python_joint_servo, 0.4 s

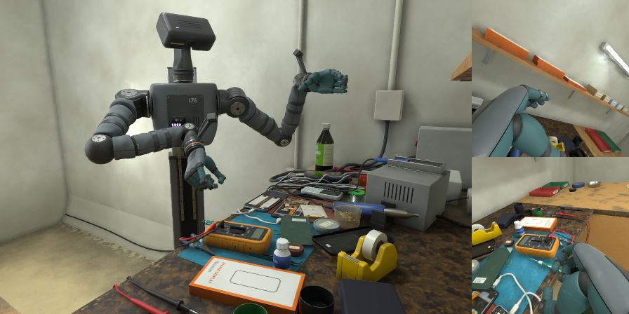R joints 65 16 -92 129 10 -102 147, 385 74 80, 36 60 -72, 85 -52 0, 14, tips 17 27 106, 17 67 108, 7 44 74, -10 40 66, -21 39 59. L joints -27 48 87 131 88 -64 70, 322 387 356, 79 -57 -24, -61 -76 -23, 96, tips 15 12 123, 21 -106 124, 4 -106 125, -13 -107 122, -28 -104 102. Torso joints 632. Camera 1174 -46 342, -96 20 -22, 20 98 -1
right.servo_j([1.136, 0.288, -1.604, 2.243, 0.176, -1.779, 2.572])
right.gripper.move(0.014)
right.move_thumb(0.017, 0.027, 0.106)
right.move_index(0.017, 0.067, 0.108)
right.move_middle(0.007, 0.044, 0.074)
right.move_ring(-0.010, 0.040, 0.066)
right.move_little(-0.021, 0.039, 0.059)
left.servo_j([-0.479, 0.834, 1.512, 2.295, 1.532, -1.113, 1.223])
left.gripper.move(0.096)
left.move_thumb(0.015, 0.012, 0.123)
left.move_index(0.021, -0.106, 0.124)
left.move_middle(0.004, -0.106, 0.125)
left.move_ring(-0.013, -0.107, 0.122)
left.move_little(-0.028, -0.104, 0.102)
torso.move(0.632)

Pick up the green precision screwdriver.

right.servo_j([1.142, 0.625, -1.608, 2.411, 0.088, -1.491, 2.578])
right.move_thumb(0.017, 0.027, 0.107)
right.move_little(-0.021, 0.039, 0.060)
left.servo_j([-0.479, 0.832, 1.510, 2.292, 1.533, -1.112, 1.219])
